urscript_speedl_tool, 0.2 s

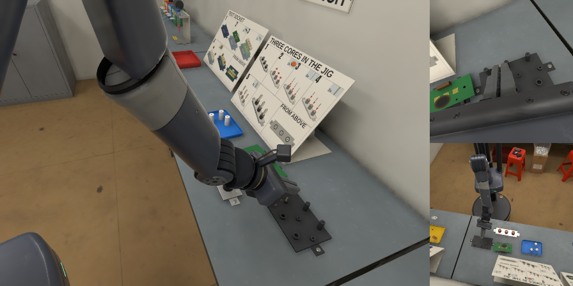R 188 409 335, 80 56 21, 26 0 -97, 3. Base. Camera 516, 2 64 77, 100 -3 0

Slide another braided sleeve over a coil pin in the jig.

speedl(in_tool([-0.046, -0.180, -0.130, 0.08, -0.01, -0.06]), a=5)
rq_move(247)
set_base([0.000, 0.000, 0.00])
